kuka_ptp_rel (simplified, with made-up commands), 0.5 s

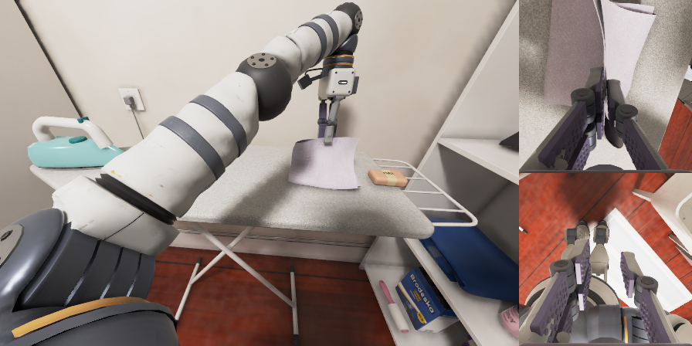R joints 169 29 87 92 -36 -111 71, 277 -113 1126, 0 1 -100, 0 -100 -1, 30. L joints 136 18 70 17 -62 -116 -37, 525 283 994, -12 -16 -98, -62 -76 20, 2. Torso joints 384. Camera 118 68 1163, 53 64 -55, 77 -64 0

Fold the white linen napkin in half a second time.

R: PTP_REL {A1 -0.28, A2 -0.01, A3 0.21, A4 0.07, A5 -0.12, A6 -0.01, A7 0.16}
L: PTP_REL {A1 -3.15, A2 1.02, A3 -9.14, A4 4.35, A5 4.58, A6 9.61, A7 -10.18}
L: GRIP(0.0)
